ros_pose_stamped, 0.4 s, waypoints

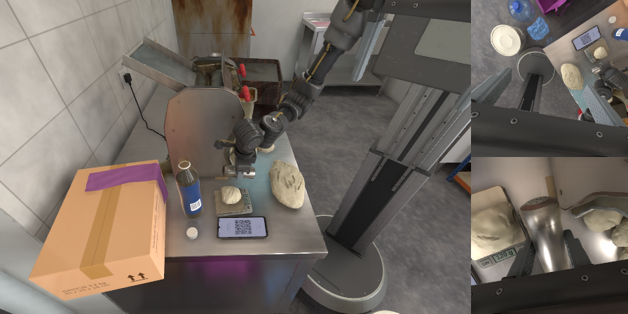R 378 -419 74, -9 -23 -97, -68 -70 23, 44. L 453 -67 538, 0 0 -100, 0 -100 0, 110. Camera 805 -42 650, -55 -51 -66, -69 73 1
right_pose: {position: {x: 0.3781, y: -0.4188, z: 0.0735}, orientation: {x: 0.921, y: -0.368, z: 0.000, w: 0.126}}
right_gripper: {position: 0.0439}
left_pose: {position: {x: 0.4532, y: -0.0673, z: 0.5376}, orientation: {x: -1.000, y: 0.000, z: 0.001, w: 0.000}}
left_gripper: {position: 0.1100}

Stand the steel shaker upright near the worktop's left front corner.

right_pose: {position: {x: 0.3931, y: -0.3523, z: 0.0859}, orientation: {x: 0.932, y: -0.304, z: 0.188, w: 0.052}}
right_gripper: {position: 0.0342}
left_pose: {position: {x: 0.4523, y: -0.0667, z: 0.5382}, orientation: {x: -1.000, y: 0.000, z: 0.000, w: 0.000}}
